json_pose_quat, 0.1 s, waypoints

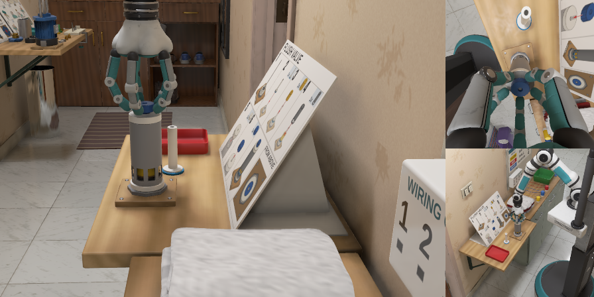R 460 192 921, 0 0 -100, 56 -83 0, 42, tips 0 -29 147, 27 -9 147, 17 23 147, -17 24 147, -28 -9 146. Camera 758 -690 1157, -16 93 -33, 98 18 2
{"arm": {"position": [0.460, 0.192, 0.921], "rotation": [0.001, 0.955, 0.295, -0.002], "gripper": 0.042, "thumb": [0.000, -0.029, 0.147], "index": [0.027, -0.009, 0.147], "middle": [0.017, 0.023, 0.147], "ring": [-0.017, 0.024, 0.147], "little": [-0.028, -0.009, 0.146]}}

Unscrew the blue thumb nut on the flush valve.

{"arm": {"position": [0.461, 0.193, 0.921], "rotation": [0.001, 0.985, 0.171, -0.002], "gripper": 0.041, "thumb": [0.000, -0.028, 0.147], "middle": [0.017, 0.023, 0.146], "ring": [-0.017, 0.023, 0.147], "little": [-0.026, -0.009, 0.146]}}
